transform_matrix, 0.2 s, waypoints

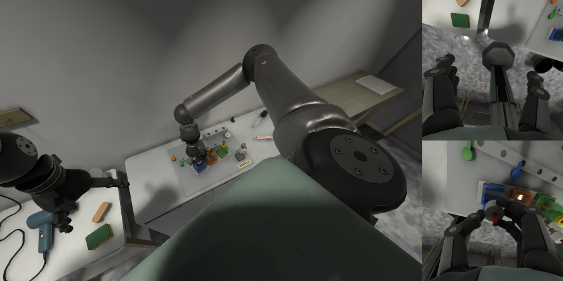R 453 -237 126, -3 -7 -100, 23 -97 6, 30, tips 0 -21 145, 23 15 145, 0 26 147, -23 14 145. L 391 124 381, 0 0 -100, 0 -100 0, 126, tips 0 76 145, 23 -74 147, 0 -74 147, -23 -74 147. Base. Head -39 53. Camera 113 -47 801, 46 -38 -80, -63 -78 0
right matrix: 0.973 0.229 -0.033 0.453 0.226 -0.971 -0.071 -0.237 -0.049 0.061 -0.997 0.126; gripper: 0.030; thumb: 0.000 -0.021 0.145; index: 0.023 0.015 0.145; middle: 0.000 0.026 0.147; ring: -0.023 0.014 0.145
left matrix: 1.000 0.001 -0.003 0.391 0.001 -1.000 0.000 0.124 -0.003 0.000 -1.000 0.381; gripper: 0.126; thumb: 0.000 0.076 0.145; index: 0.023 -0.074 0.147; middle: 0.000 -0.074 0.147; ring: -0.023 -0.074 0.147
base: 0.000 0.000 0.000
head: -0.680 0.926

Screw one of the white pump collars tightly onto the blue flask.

right matrix: 0.998 0.031 -0.048 0.454 0.028 -0.998 -0.062 -0.236 -0.050 0.061 -0.997 0.125; gripper: 0.015; thumb: 0.000 -0.010 0.141; middle: 0.000 0.007 0.141; ring: -0.023 0.013 0.145
